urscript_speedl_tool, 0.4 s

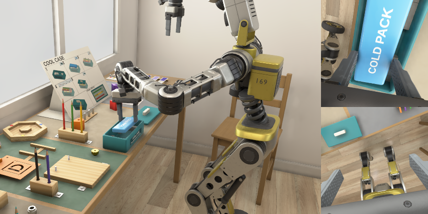R 76 256 1676, 0 100 0, 44 0 90, 110. L -103 565 1302, 9 99 -9, -95 11 29, 55. Base. Camera 654, 2 36 93, 100 -6 0

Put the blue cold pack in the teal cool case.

speedl(in_tool([0.000, 0.000, 0.000, 0.00, 0.00, 0.00]), a=5) # right
rq_move(0) # right
speedl(in_tool([-0.005, 0.019, 0.063, 0.00, 0.00, 0.00]), a=5) # left
rq_move(150) # left
set_base([0.000, 0.000, 0.000])
